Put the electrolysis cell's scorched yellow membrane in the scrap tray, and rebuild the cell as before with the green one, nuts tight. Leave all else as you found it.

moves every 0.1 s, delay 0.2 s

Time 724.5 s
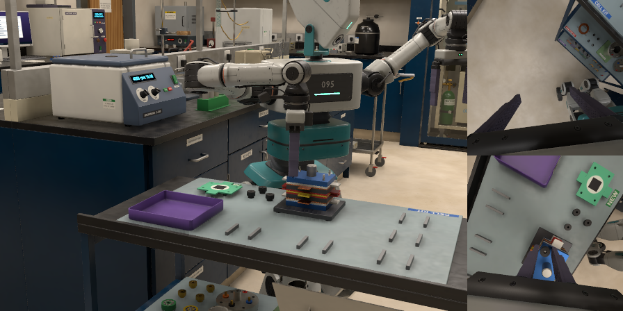C515 R544608609500600500512500599034e480548648 L683575707500600500408500461128e688519781

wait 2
R500500500500475500500
R500500500500450500500
R500500500500442500500e500500500
R500500500500441500500
R500500500500441500500
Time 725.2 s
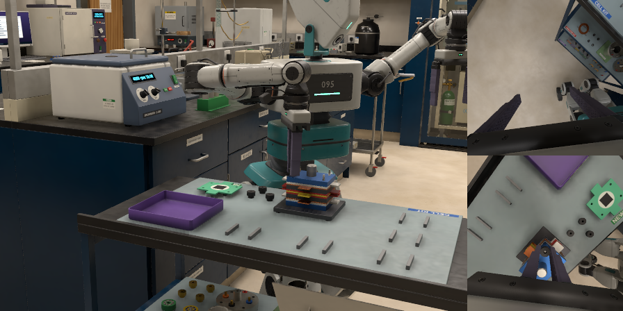C515 R544608609500600500476500597023e480549648 L683575707500600500408500461128e688519781

R500500500500441500500
R500500500500440500500
R500500500500440500500e500501500
R500500500500441500500
R500500500500441500500
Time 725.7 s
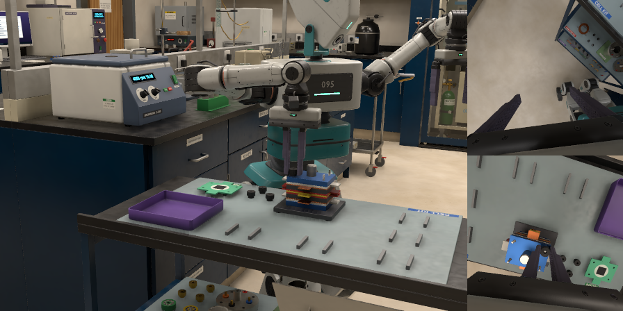C515 R544608609500600500402500520023e480551647 L683575707500600500408500461128e688519781

R500500500500441500500
R500500500500440500500e499502500
R500500500500440500500
R500500500500441500500
R500500500500441500500e498502501
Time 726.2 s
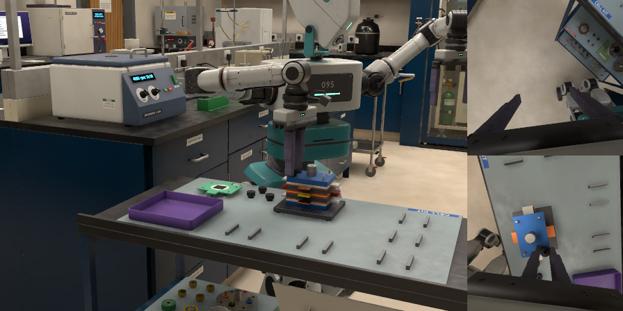C515 R544608609500600500439500421023e480552647 L683575707500600500408500461128e688519781

R500500500500441500500
R500500500500441500500
R500500500500440499500
R500500500500440499500e498500501
R500500500499441500500
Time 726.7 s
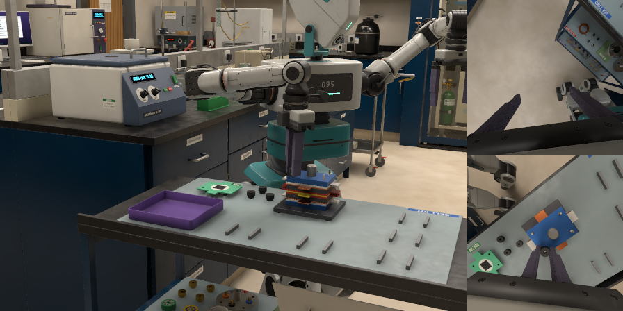C515 R544608609500600500544501410023e480553647 L683575707500600500408500461128e688519781

R500500500499441500500
R500500500500440500500
R500500500500440500500
R500500500500445500510e500500500
R500500500500466500500
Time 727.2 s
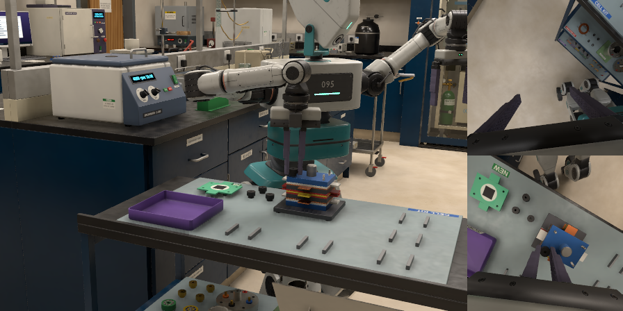C515 R544608609500600500600500502023e480554647 L683575707500600500408500461128e688519781

R500500500500488500500
hold
R500500500500504500500
R500500500500525500500
R500500500500547500500
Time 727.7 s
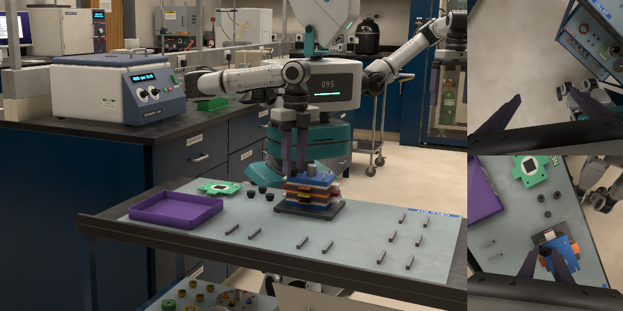C515 R544608609500600500585500552033e480554647 L683575707500600500408500461128e688519781

R500500500500558500500
R500500500500559500500e499497501
R500500500500559500500
R500499500500559499500
R500500500500560499500e499497501
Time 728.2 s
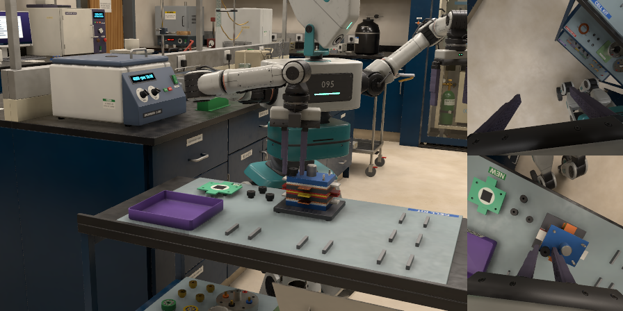C515 R544608609500600500597500474033e480554647 L683575707500600500408500461128e688519781

R500500500500560500500
R500500500501559500500
R500500500500559500500
R500500500500559500500e500495501
R500500500500559500500
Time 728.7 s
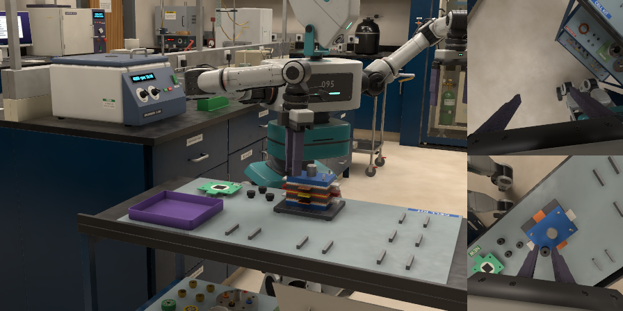C515 R544608609500600500518500402033e480553647 L683575707500600500408500461128e688519781

R500500500500560500500
R500500500500560500500
R500500500500559500500
R500500500500559500500e498496502
R500500500500559500500
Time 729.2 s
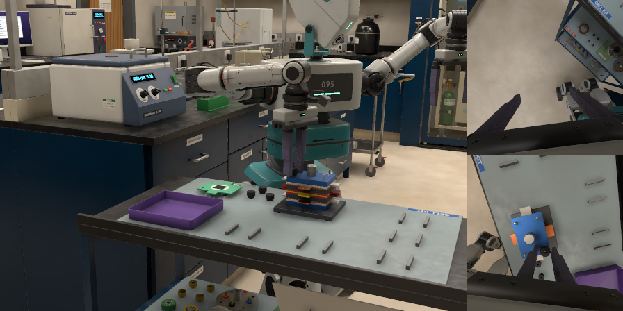C515 R544608609500600500419500441033e480551647 L683575707500600500408500461128e688519781

R500500500500559500500
R500500500500559500500
R500500500500559500500e500495501
R500500500500559500500
R500500500500560500500
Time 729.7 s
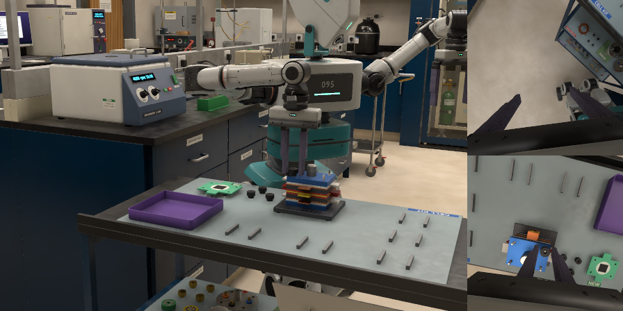C515 R544608609500600500412500547033e480550647 L683575707500600500408500461128e688519781

R500500500500560500500
R500500500500555500481
R500500500500534500500
R500500500501512500500
hold
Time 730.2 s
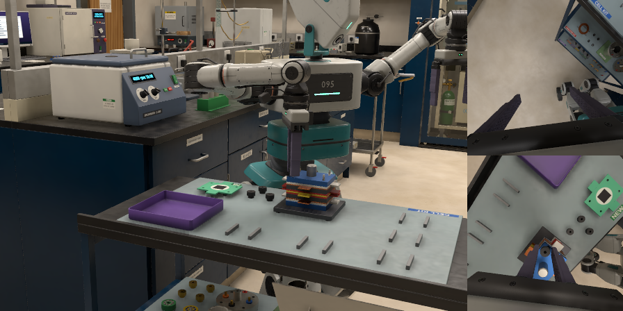C515 R544608609500600500501500600033e480549648 L683575707500600500408500461128e688519781

R500500500500500500500
hold
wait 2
R500500500500475500500e501498500
R500500500500450500500
R500500500499441500500
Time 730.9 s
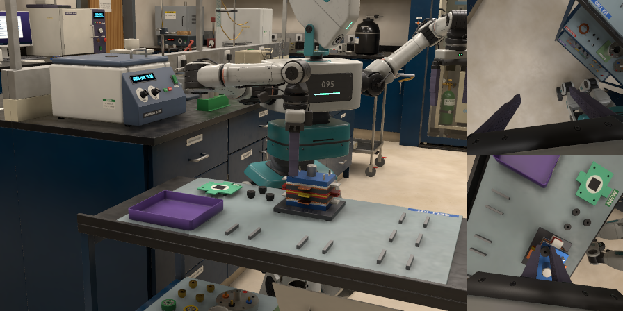C515 R544608609500600500512500599024e480549648 L683575707500600500408500461128e688519781

R500500500499441500500
R500500500499441500500e500500500
R500500500499441500500
R500500500499441500500
R500500500500440500500
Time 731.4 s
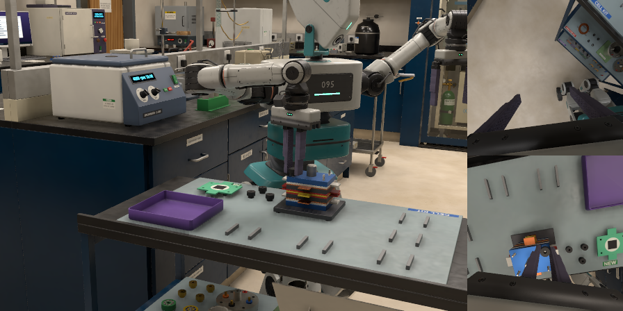C515 R544608609500600501421500561024e480549648 L683575707500600500408500461128e688519781

R500500500500440500500
R500500500500441500500
R500500500500441500500e500500500
R500500500500441500500
R500500500500441500500
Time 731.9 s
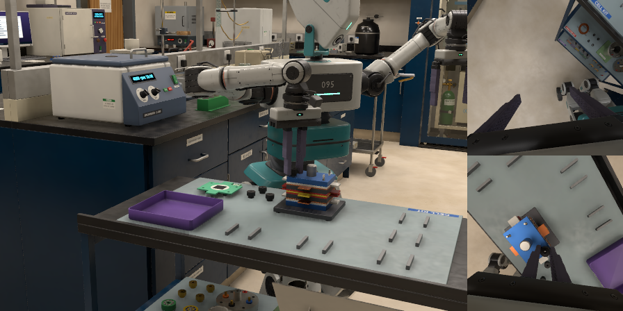C515 R544608609500600500411500455024e480551647 L683575707500600500408500461128e688519781

R500500500500440500500
R500500500500440500500
R500500500500441500500e500500500
R500500500500441500500
R500500500500441500500
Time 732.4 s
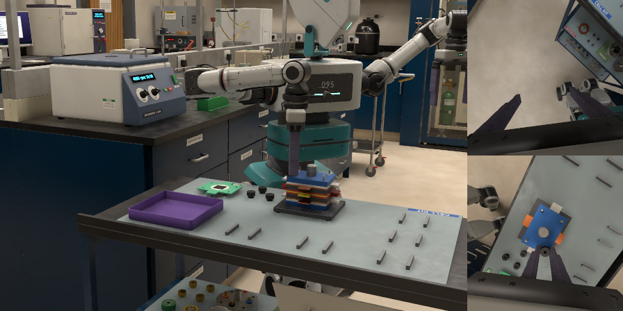C515 R544608609500600500502500400024e480553647 L683575707500600500408500461128e688519781

R500500500500441500500
R500500500500440500500e500500500
R500500500500440500500
R500500500500441500500
R500500500500441500500
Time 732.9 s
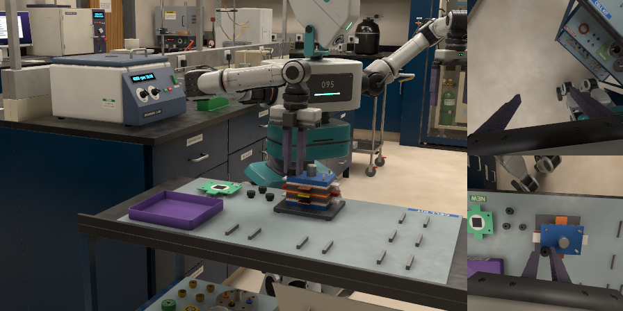C515 R544608609500600500591500458024e480553647 L683575707500600500408500461128e688519781

R500500500500445500510
R500500500500465500500
hold
hold
R500500500500504500500
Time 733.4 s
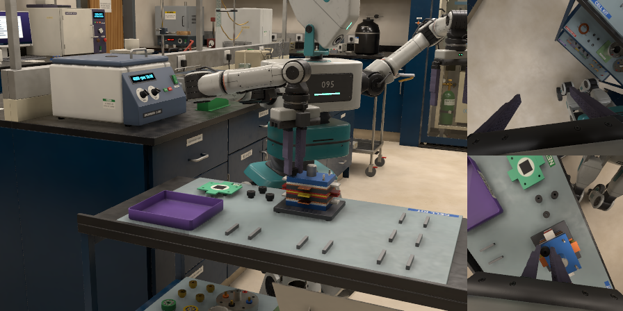C515 R544608609500600500586500551030e480555646 L683575707500600500408500461128e688519781

R500500500500525500500e499496501
R500500500500547500500
R500500500500557500500
R500500500500559500500
R500500500500560500500e498496502
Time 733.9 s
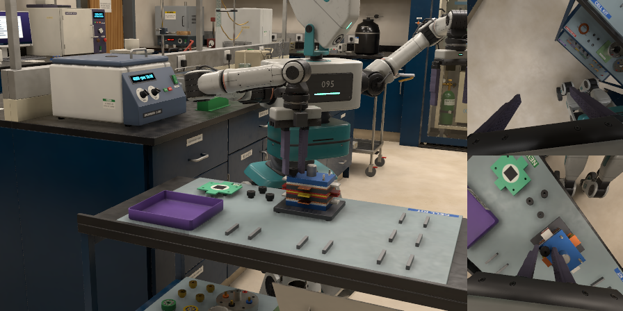C515 R544608609500600500598500518034e480554647 L683575707500600500408500461128e688519781

R500500500500560500500
R500500500500559500500
R500500500500559500500
R500500500500559500500
R500500500500559500500e499497501
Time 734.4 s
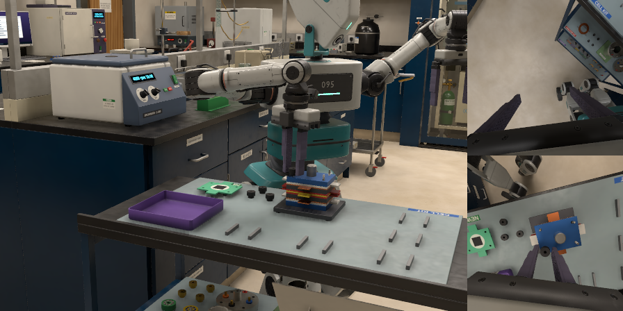C515 R544608609500600500559500419034e480553647 L683575707500600500408500461128e688519781

R500500500500559500500
R500500500500560500500
R500500500499560500500e498496502
R500500500499559500500
R500500500500559500500
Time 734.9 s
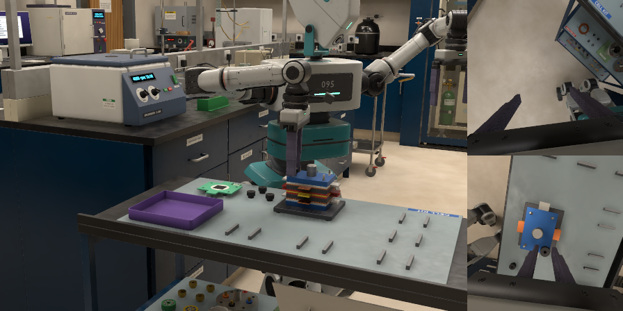C515 R544608609500600500453500412034e480552647 L683575707500600500408500461128e688519781

R500501500500559499500
R500501500500559500500
R499500500500559500500e500495501
R500499500500560500500
R500499500500560500500
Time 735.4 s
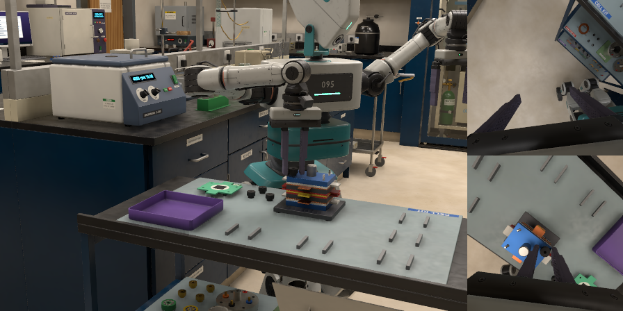C515 R544608609500600500400500504034e480551647 L683575707500600500408500461128e688519781

R500501500500559500500
R500501500500559500500e500496501
R500500500500559500500
R500499500500555500480
R500500500500535500500
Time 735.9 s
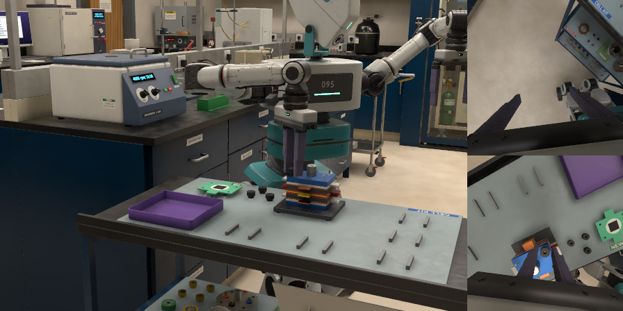C515 R544608609500600500460500592034e480549648 L683575707500600500408500461128e688519781

hold
hold
hold
hold
hold
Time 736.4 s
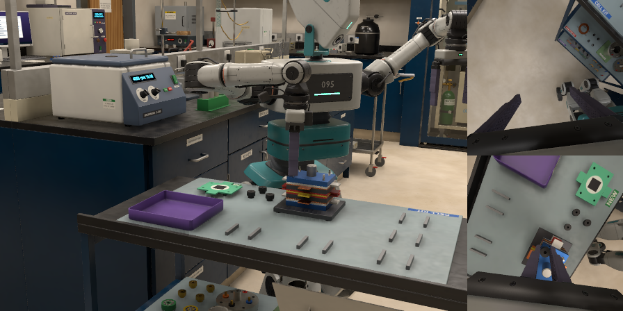C515 R544608609500600500512500599024e480548648 L683575707500600500408500461128e688519781

hold
R500500500500475500500
R500500500500450500500
R500499500500442500500e500500500
R500499500500441500500
R500499500500441500500
R500499500500441500500
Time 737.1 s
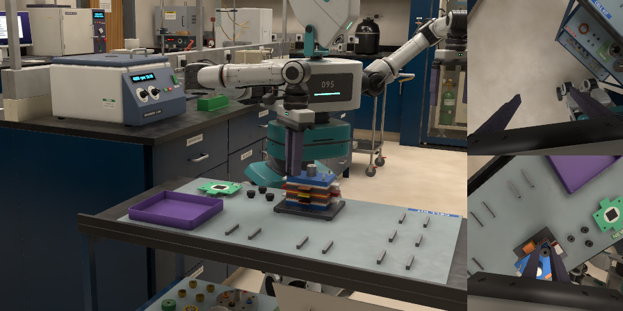C515 R544608609500600500455500589024e480549648 L683575707500600500408500461128e688519781

R500499500500441500500
R500499500500440500500e500500500
R500498500500440500500
R500498500500441500500
R500498500500441500500
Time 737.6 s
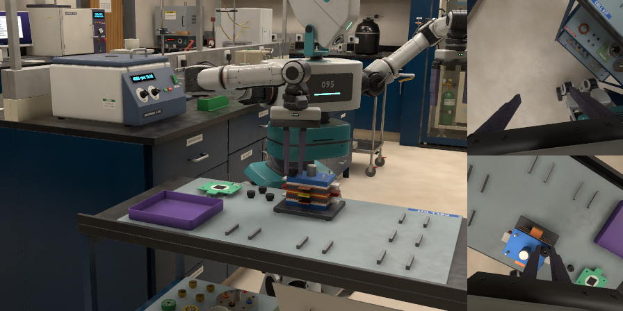C515 R544608609500600500400500498024e480550647 L683575707500600500408500461128e688519781

R499498500500441500500
R499498500500441500500e499498501
R499498500500441500500
R499497500499440500500
R499497500499440500500
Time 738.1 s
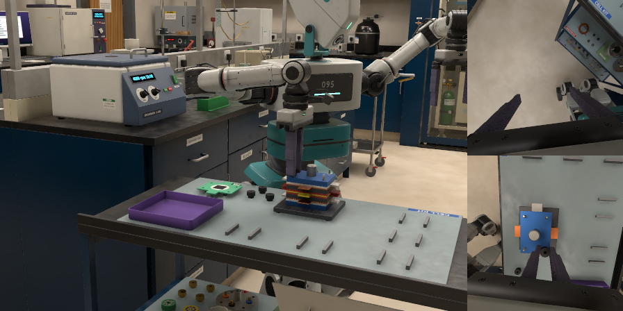C515 R544608609500600500458500409024e480552647 L683575707500600500408500461128e688519781

R499497500500441500500
R499497500500441500500
R499497500499441500500e500499500
R499497500499441500500
R500497500500441500500
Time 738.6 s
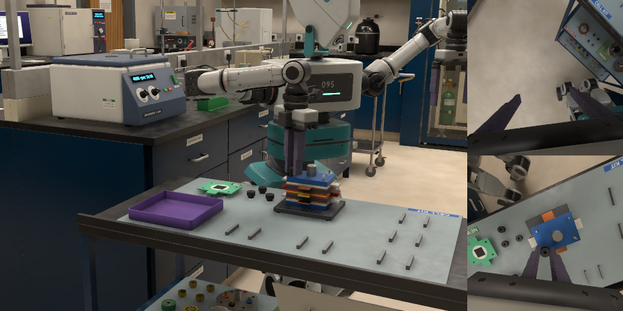C515 R544608609500600500564500423024e480553647 L683575707500600500408500461128e688519781

R500500500500440501500
R500500500500440500500
R500500500500445500500e500500500
R500500500500466500500
R500500500500488500500
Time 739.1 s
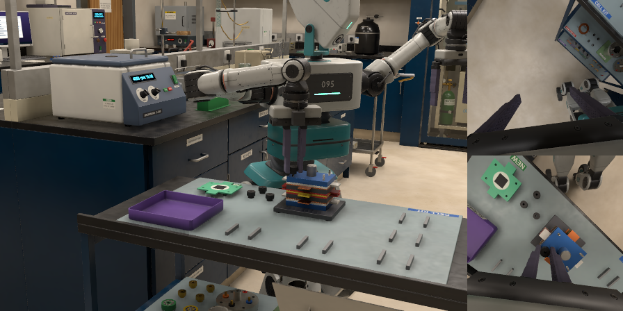C515 R544607609500600500597500524024e480554647 L683575707500600500408500461128e688519781

hold
R500500500500500500500
R500499500
R500492500500501500500
R498485501500504500500
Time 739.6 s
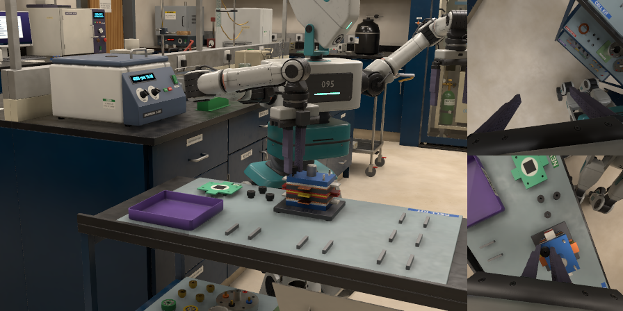C515 R544607609500600500585500552024e480554647 L683575707500600500408500461128e688519781

R489485505500511500500
R477490511500519500500
R466497516500527500500
R458504519501532500500
R456513520501534500500
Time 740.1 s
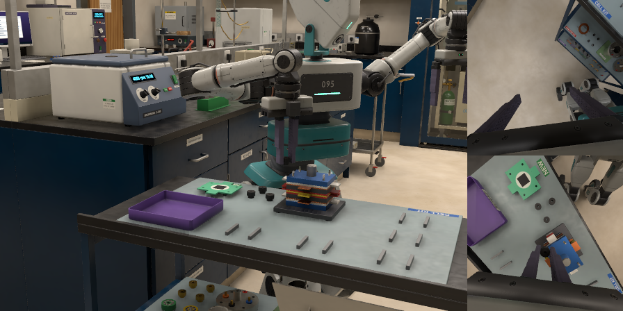C515 R537601613501600499595500532024e476553649 L683575707500600500408500461128e688519781

R459521519501534501500
R465531516501534501500
R473538513501534500500
R481542509500533500500
R489542505500530500500
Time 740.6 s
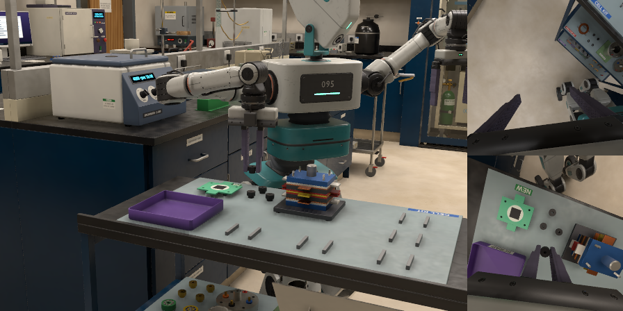C515 R516612622500600500595500469024e458559665 L683575707500600500408500461128e688519781

R495534502500522500500
R498524500500513500500
R500516500500506500500
R500512500
R500507500
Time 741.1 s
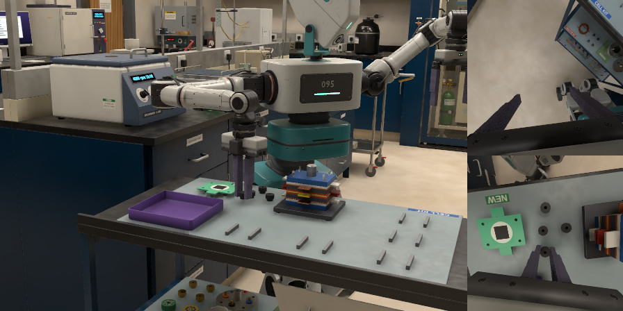C515 R511631625500600501574500433024e453563671 L683575707500600500408500461128e688519781

hold
hold
R500501500500499500510
hold
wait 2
R500498500
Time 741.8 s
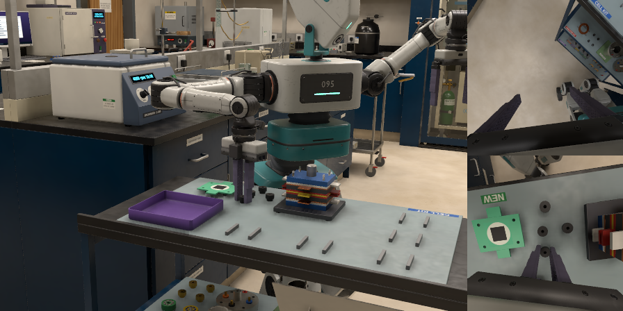C515 R511633625500600500574500433032e453564671 L683575707500600500408500461128e688519781

R500490500
R501481500500502500540
R502469500500511500540
R505459498500520500540
R512454496500525500540e511488487
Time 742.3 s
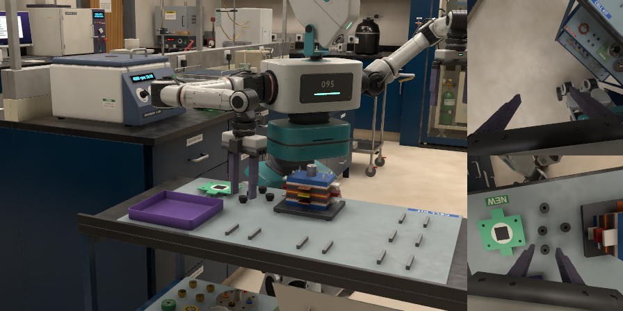C515 R511627625500600500572500431066e453563671 L683575707500600500408500461128e688519781

R520454494500528500534e516485480
R530458491500530500500e525481473
R538466489501530500500e530482470
R543474487500529500500
R547482486500529500500
